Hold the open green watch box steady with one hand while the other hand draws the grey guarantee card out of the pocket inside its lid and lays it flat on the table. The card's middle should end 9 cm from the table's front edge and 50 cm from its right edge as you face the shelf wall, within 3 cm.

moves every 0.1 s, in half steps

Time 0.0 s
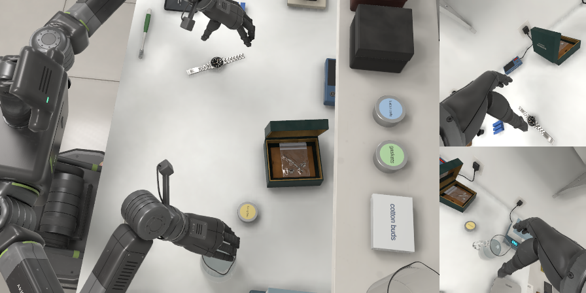C567 R499778313500600500599500490096t515488623i521606624m504606625r487607622l472604602e433765258 L511791447500600500400500510096t515512623i521394624m504394625r487393622l472396602e446787501

R497498499 L497498499
hold
Li501500500r500511501l500502501
Li502500500m501500500r500542494l502524507
Li502500500m502500500r502563467l506554496
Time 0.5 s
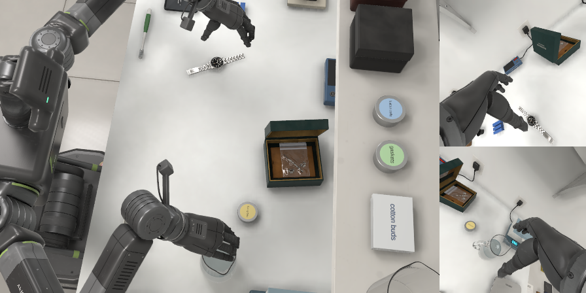C567 R499778313500600500599500490096t515488623i521606624m504606625r487607622l472604602e433765258 L511791447500600500400500510096t515512623i523395624m505394625r487425619l473412608e446787501

Lr503549448l507560468
Lr502521458l504537455
Ll501510466
Ll500500487
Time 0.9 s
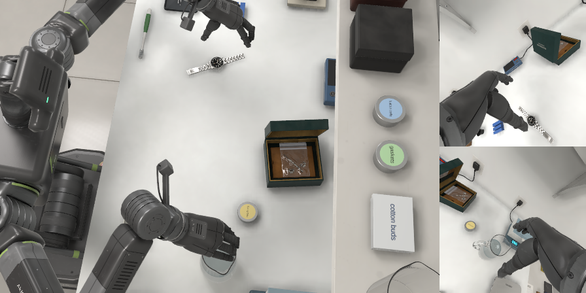C567 R499778313500600500599500490096t515488623i521606624m504606625r487607622l472604602e433765258 L511791447500600500400500510096t515512623i523394624m506394625r490460570l478462564e446787501

Lr500500498l501500496
Rt500505501i500495501m500495500r500495500l500497502 L508494487501508494500r500500498l501500498
L523490467502520489500r500500498
Rt500504501i500496501m500495500r500495500l500497502 L535486452503530483500r500500498
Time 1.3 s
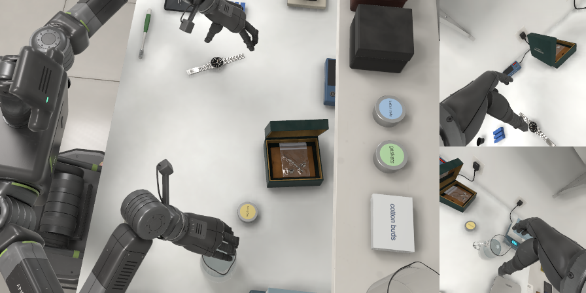C567 R499778313500600500599500490094t515493624i521601625m504602625r488602622l472602604e433765258 L514790443504600501402504519096t515512623i523394624m506394625r490461568l479462561e448787500

Rt500505501i500497500m500499500l500498501 L537486448505532482500r500500498l500499499
Rt500501500i500499500m500499500 L537484448504532481500
Rm500499500 L535486449504532481500r500499499l500499499
L535486449504532481500
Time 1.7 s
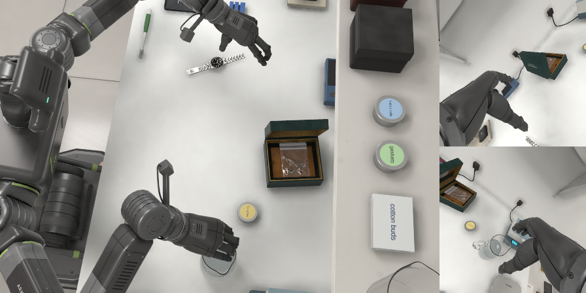C567 R499778313500600500599500490091t515494624i521599625m504600625r488600622l472600605e433765258 L523788433518598501410516541096t515512623i523394624m506394625r490460566l479461560e454788495

L535488449504532481500
L538490450504532481500
L536492451504532481500
L536492451505532482500
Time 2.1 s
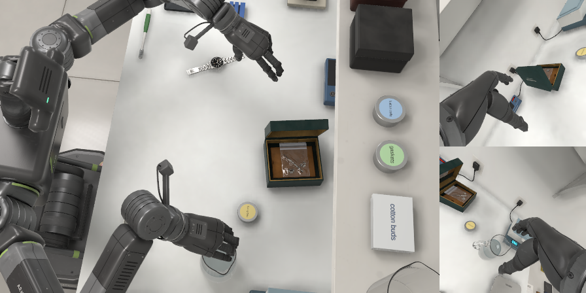C567 R499778313500600500599500490091t515494624i521600625m504600625r488600622l472600605e433765258 L531786422530595499424525560096t515512623i523394624m506394625r490460566l479461560e459790490

L536494451503532483500
L538496450502534482500
L536498451504532481500
L536498451504532481500
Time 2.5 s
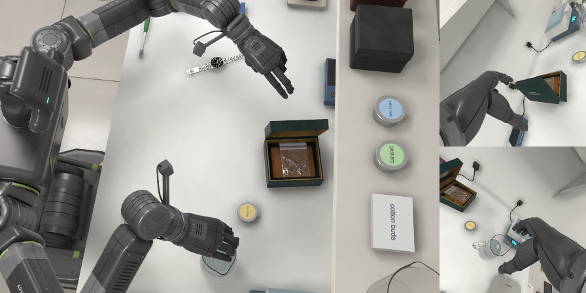C567 R499778313500600500599500490091t515494624i521600625m504600625r488600622l472600605e433765258 L538786413539592494441530575096t515512623i523394624m506394625r490460566l479461560e464792483

L536498451504532481500
L538500452504532481500
L538502452504532481500
L538504452502532482500
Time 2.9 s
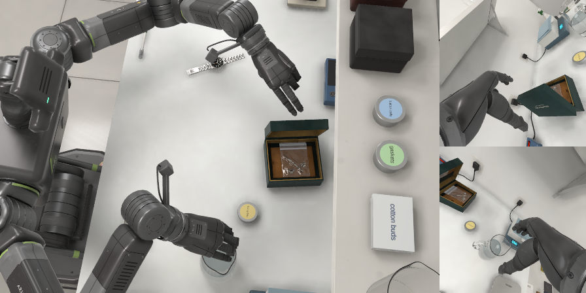C567 R499778313500600500599500490091t515494624i521600625m504600625r488600622l472600605e433765258 L548786402549586485467535588096t515512623i523394624m506394625r490460566l479461560e469794476

L538506452502534482500
L538506452504532481500
L538504452504532481500
L528502464504524485500
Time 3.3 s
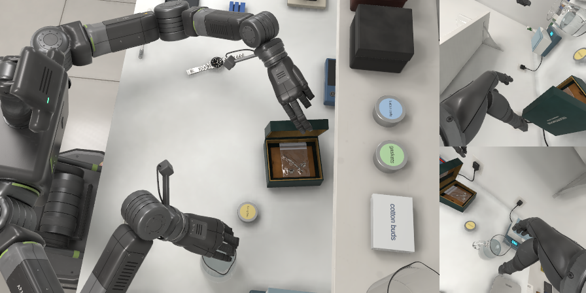C567 R499778312500600500599500490091t515494624i521600625m504600625r488600622l472600605e433765258 L556787392555580474492535593096t515512623i523394624m506394625r490460566l479461560e474795465

hold
L501498497
L497496502
hold
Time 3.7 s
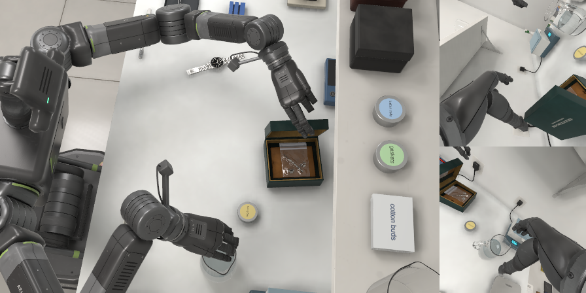C567 R499778312500600500599500490091t515494624i521600625m504600625r488600622l472600605e433765257 L557787390556579474495535594096t515512623i523394624m506394625r490460566l479461560e476795462

hold
hold
L497496502
R497496502
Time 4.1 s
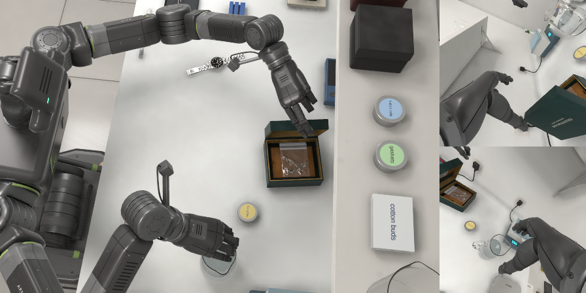C567 R499778312500600500599500490091t515494624i521600625m504600625r488600622l472600605e433765257 L557787390556579474495535594096t515512623i523394624m506394625r490460566l479461560e476795462

hold
hold
hold
L498518504500502500500t500497501i500506501m500503500e497506507
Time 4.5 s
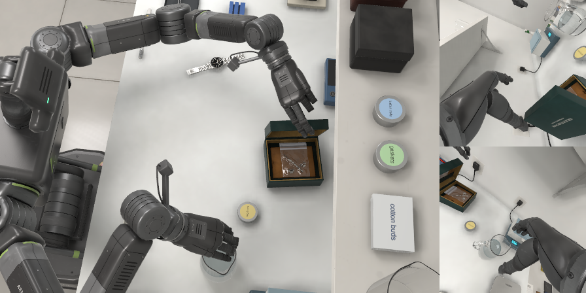C567 R499778313500600500599500490091t515494624i521600625m504600625r488600622l472600605e433765258 L557787390556579474495535594096t515512623i523395624m506394625r490460566l479461560e476795462

L500538507t500491501i500512501m500509500
L502552511t500488501i501514501m500512500
L502550511t500488500i501512500m500512500
L501544509t500489500i500511500m500512500
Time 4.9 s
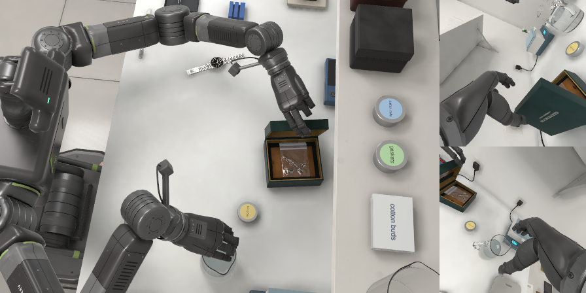C567 R499778313500600500599500490091t515494624i521600625m504600625r488600622l472600605e433765258 L558796392555579474495535594076t515500624i524410626m506406625r490460566l479461560e474800465

L499536506t500488500i500511500m500512500
L498526504t500486500i500510500m500512500
L499522506i500505500m500505500
L501518504t500497500i500503500m500505500
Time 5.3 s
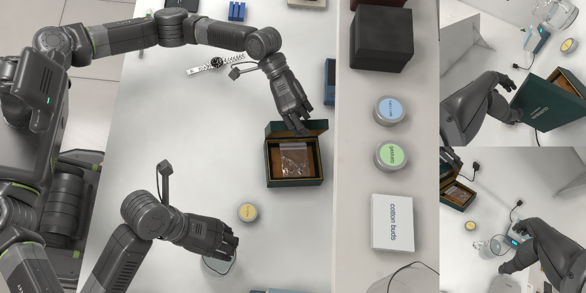C567 R499778313500600500599500490091t515494624i521600625m504600625r488600622l472600605e433765258 L558803393556579473496535594048t515484624i524423626m506420625r490460566l479461560e473804466

L501518504t500502500m500501500
L498512501t500496499i500504499m500504499r500500499l500500499
Lt500499500i500501500m500502500
Lt500496500i500502500m500502500
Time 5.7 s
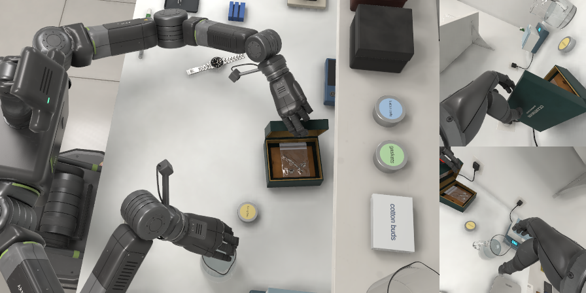C567 R499778313500600500599500490091t515494624i521600625m504600625r488600622l472600605e433765258 L558806393556579473496535594044t515483624i524425625m506423625r490460566l478461559e472805466

L497496502t500500501i500498500
Lr500500501l500500501
Lt500501500
hold
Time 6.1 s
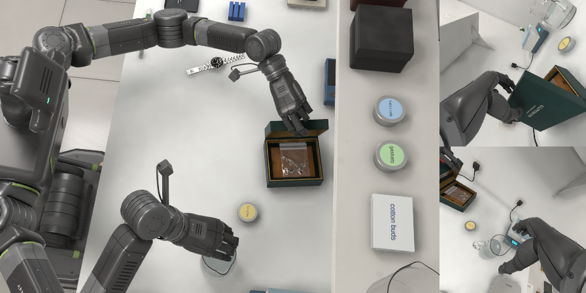C567 R499778313500600500599500490091t515494624i521600625m504600625r488600622l472600605e433765258 L558806393556579474495535594044t515483625i524424625m506424625r490460566l478461560e472805466

Lt500494499i500505500m501505500
hold
Lt500495500m500505500l501500500
Lt500497500i500504500m500499500
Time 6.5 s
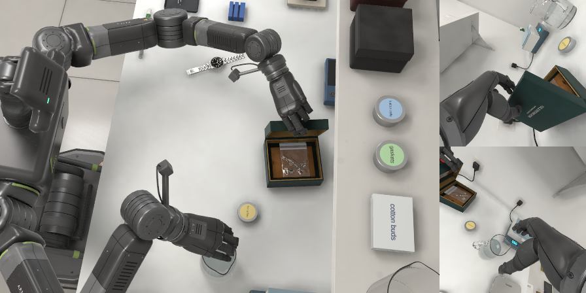C567 R499778312500600500599500490091t515494624i521600625m504600625r488600622l472600605e433765258 L558806393556579473496535594034t515477624i524428625m506427626r490460567l479461560e472805466

Lt500497500i500504500
Lt500497500i500499500
Lt500497500i500499500
L498498501t500501500i500501500m500501500
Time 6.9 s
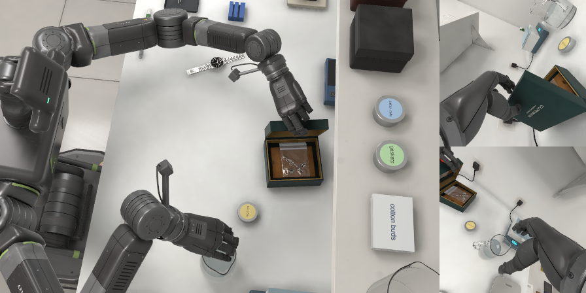C567 R499778313500600500599500490091t515494624i521600625m504600625r488600622l472600605e433765258 L558806393556579474495535594033t515474624i524428625m507425626r490460567l479461560e472805466

Lt500496499i499506499m500504499r500500499l500500499
Lt500490497i499508498m500507498r500500497l500500497
Lt501486496i499508498m499508497
Lm499507498r500500497l501500497
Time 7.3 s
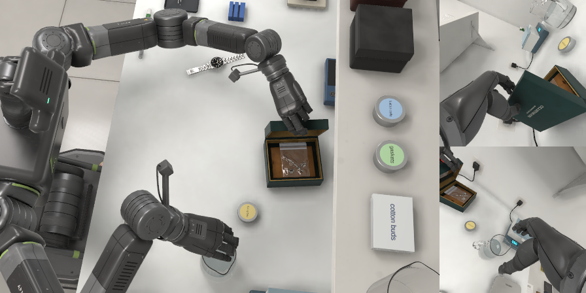C567 R499778313500600500599500490091t515494624i521600625m504600625r488600622l472600605e433765258 L558806393556579474495535594029t515473623i524431625m506427625r490460564l479461557e472805466

Li499507499r500500497
Lt501489498i499506499m500506499r500500497l501499498
Lt502488497i499507498r500500497l500500498
Lr500500497l500500498
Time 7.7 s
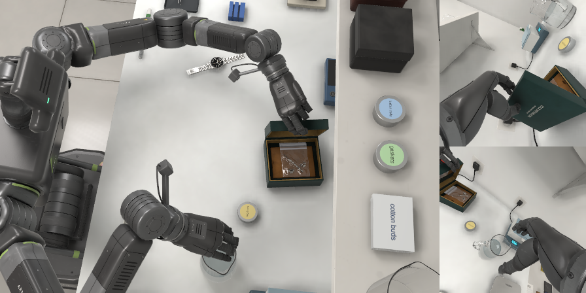C567 R499778313500600500599500490091t515494624i521600625m504600625r488600622l472600605e433765258 L558806393556579474496534594028t515473624i524431625m506427625r490460561l479460555e472805466

Lt501492498i499505499m500504499l500500498
L499498503500502500500r500499497l500499498
L500498507500506500500t501491498i499506499m500505499l500499498
L499498513500508500500t501493498i499506499m500504499
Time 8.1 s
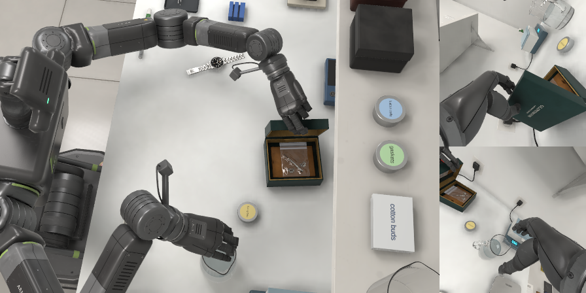C567 R499778313500600500599500490091t515494624i521600625m504600625r488600622l472600605e433765258 L558806394555579473497534594029t515473624i524430625m506427625r490459557l479459552e472805466

L501498519500512500500t501492498m500505499r500499499l500499499
L503498525500516500500m500504499
L502498528500520500500m500505499r499498499
L502500528500522500500t501491498
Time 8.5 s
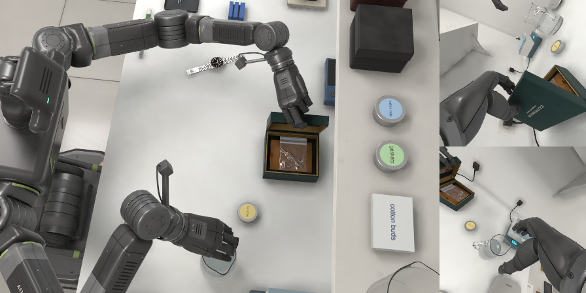C567 R499778313500600500599500490091t515494624i521600625m504600625r488600622l472600605e433765258 L559806398551579466509534594028t515472623i524431625m506427625r490458556l478458551e473804464

L502498528500520500500t502490498i499507499m500506499
L502498528500518500500t502488497i499508498m500507498
L503498525500518500500
L502500520500516500500
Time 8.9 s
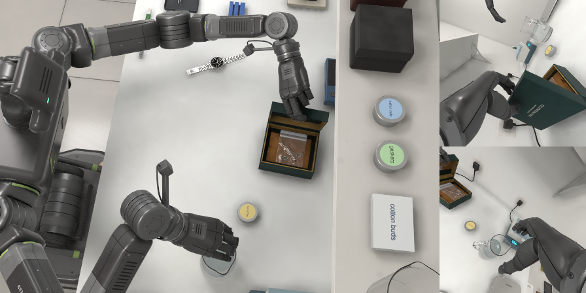C567 R499778313500600500599500490091t515494624i521600625m504600625r488600622l472600605e433765258 L559805403547579460520534592027t514471623i524431625m506428624r490457556l478458551e475801462

L500500514500512500500t502491498i499506499m500505499
L500502510t503491498i499509498
hold
L498504504501500502500i499511497
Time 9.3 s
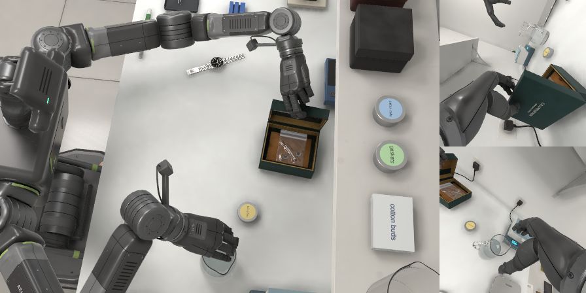C567 R499778312500600500599500490091t515494624i521600625m504600625r488600622l472600605e433765258 L560805404545578458525534590024t514469623i524430626m506430624r490457556l478458551e476798460

Lt503492498
hold
L498504501
hold
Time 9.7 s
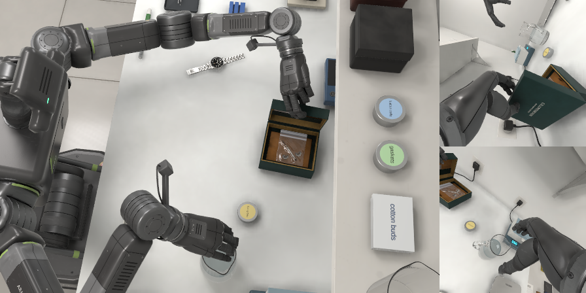C567 R499778312500600500599500490091t515494624i521600625m504600625r488600622l472600605e433765258 L560805404545578458525534590024t514469623i524430625m506430624r490457556l478458551e476798460

hold
L498504497503500501500
L497504492506500501500
L497504488508500502500
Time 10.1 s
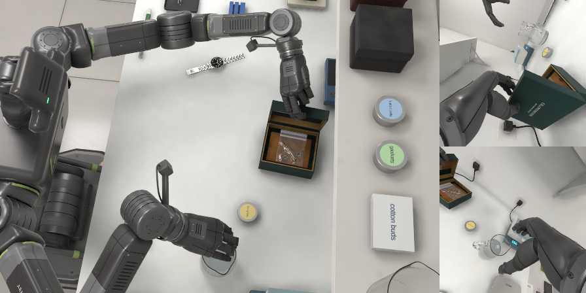C567 R499778313500600500599500490091t515494624i521600625m504600625r488600622l472600605e433765258 L559805403545579459525532591024t514469623i524430625m506430624r490457556l478458551e476798459

L498506487510500500500
L498506487509500499500t504492498i498510497
L498506489507500500500
L499506491
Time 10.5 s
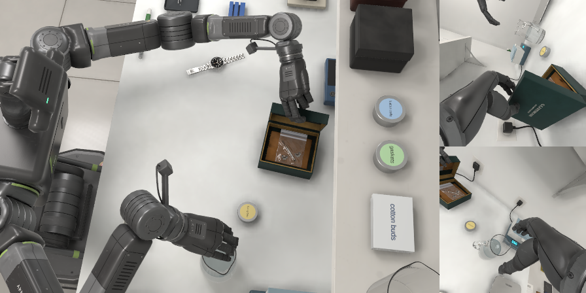C567 R499778313500600500599500490091t515494624i521600625m504600625r488600622l472600605e433765258 L559805401546581463526527593024t514470623i524431625m506430624r490457556l478458551e477797458

hold
L499504498
Lt505491498m500502500
hold
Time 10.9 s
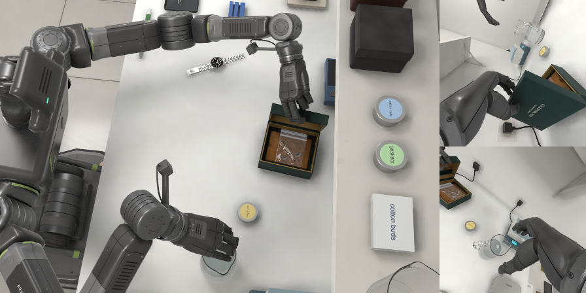C567 R499778313500600500599500490091t515494624i521600625m504600625r488600622l472600605e433765258 L559805401546581464526527593025t514470623i524431625m506430624r490457556l478458551e477797458

Rm500514498r499513497
Rm500517497r498516495
Rm500517496r497516494
Rm500512496r497515493
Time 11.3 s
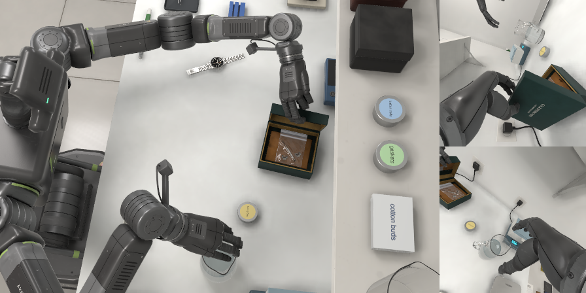C567 R499778313500600500599500490096t515494624i521600625m504617622r486616617l472600605e433765258 L559805401546581464526527593025t514470623i524431625m506430624r490457556l478458551e477797458

Rm500509497r498515492 Lt506490498
Rm500507498r499514491
Rm500505499r499514490
Rm500505499r499510492
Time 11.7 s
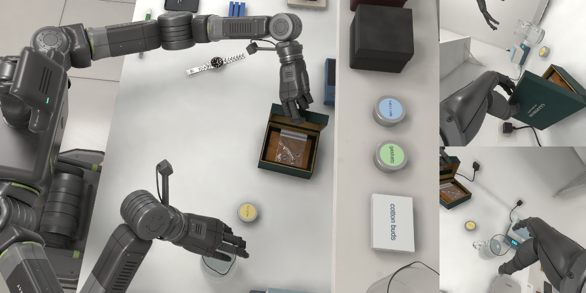C567 R499778313500600500599500490096t515494624i521600625m504627619r483635606l472600605e433765258 L559805401546581464526527593025t514470623i524431625m506430624r490457556l478458551e477797458

Rm500504499r499508493
Rr499506494
Rr500504496
hold
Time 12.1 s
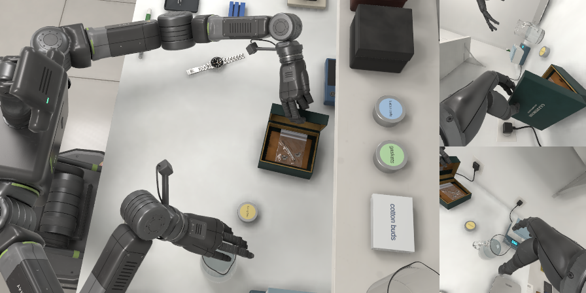C567 R499778313500600500599500490096t515494624i521600625m504631618r482645598l472600605e433765258 L559805401546581464526527593025t514470623i524431625m506430624r490457556l478458551e477797458

hold
hold
R500500507502498499500 Lt507491498i498511498m500502501
R502504518503494501500
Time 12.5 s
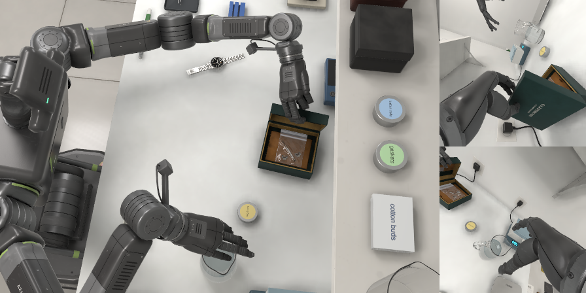C567 R499778313500600500600500490096t515494624i521600625m504631618r483645597l472600605e433765258 L559805401546581464526527593025t514470623i524430625m506430624r490457556l478458551e477797458

R503510532506488501500e508502504
R505514545511484502500e505496504
R505518557514480503500e509500506 L499506498
R504522570517476503500e514500510
